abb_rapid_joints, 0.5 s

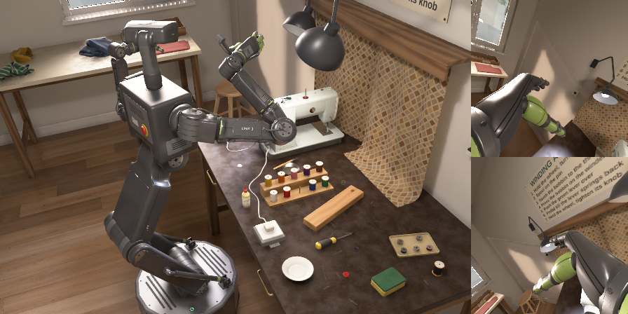R joints 74 34 -32 140 -144 81 -64, 413 -39 610, 43 88 -19, 87 -34 36, 96, tips 15 -12 123, 21 106 124, 4 106 125, -13 107 122, -28 104 102. L joints 3 43 81 137 77 -91 65, 294 453 513, 83 -45 -32, -54 -78 -31, 96, tips 15 12 123, 21 -106 124, 4 -106 125, -13 -107 122, -28 -104 102. Torso joints 457. Base. Camera -566 -1384 1214, 46 68 -57, 80 -59 -6
T_ROB_R: MoveAbsJ [74.4,34.1,-32.3,139.7,-144.2,80.6,-64.0], vmax, fine, tool0;
T_ROB_R: g_MoveTo 96.0;
T_ROB_R: Set_thumb [14.9,-12.0,123.1];
T_ROB_R: Set_index [21.1,105.6,124.2];
T_ROB_R: Set_middle [3.9,106.3,125.3];
T_ROB_R: Set_ring [-12.5,106.7,121.6];
T_ROB_R: Set_little [-28.1,104.3,102.2];
T_ROB_L: MoveAbsJ [3.5,42.8,81.1,137.3,77.3,-91.1,64.6], vmax, fine, tool0;
T_ROB_L: g_MoveTo 96.0;
T_ROB_L: Set_thumb [15.0,12.0,123.1];
T_ROB_L: Set_index [21.1,-105.6,124.2];
T_ROB_L: Set_middle [4.0,-106.2,125.3];
T_ROB_L: Set_ring [-12.6,-106.9,121.5];
T_ROB_L: Set_little [-28.2,-104.4,102.2];
Set_torso [457.2];
Set_base [0.0,0.0,0.0];

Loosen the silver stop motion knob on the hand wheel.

T_ROB_R: MoveAbsJ [74.6,34.1,-32.2,139.8,-144.2,80.8,-63.9], vmax, fine, tool0;
T_ROB_L: MoveAbsJ [3.5,42.8,81.2,137.3,77.4,-91.2,64.6], vmax, fine, tool0;
Set_base [7.0,-14.1,3.5];
